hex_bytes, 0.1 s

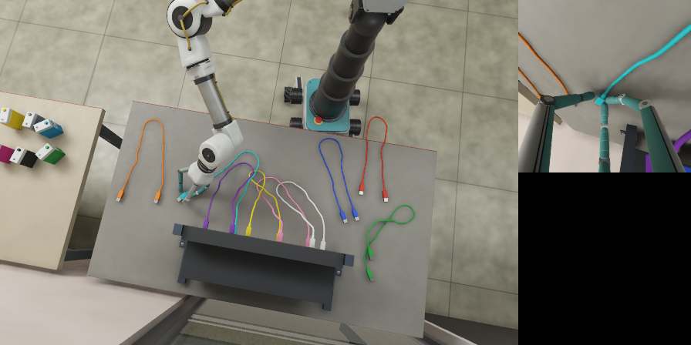R -262 1203 157, -46 81 -37, 65 3 -76, 17, tips 0 -28 199, 7 4 199, -7 4 199. Base. Camera 1218, 0 98 20, 100 0 0

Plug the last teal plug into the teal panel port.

800800800800800800E5D800800800808802816800800800800800800
